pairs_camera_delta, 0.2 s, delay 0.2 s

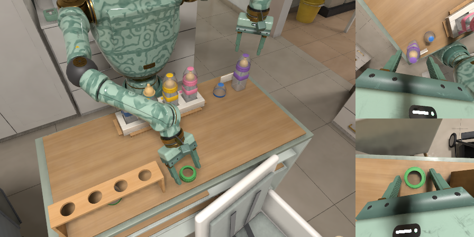R 32 171 770, 33 84 42, -74 51 -44, 75. L 256 -251 879, 0 66 75, -95 -23 20, 66. Base. Camera 725, 0 -65 -76

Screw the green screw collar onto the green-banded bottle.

R: position x=+1 y=+0 z=+0 grip=-24 | L: position x=+0 y=+0 z=+0 | base forward=+0 left=+0 turn_left=+0.0
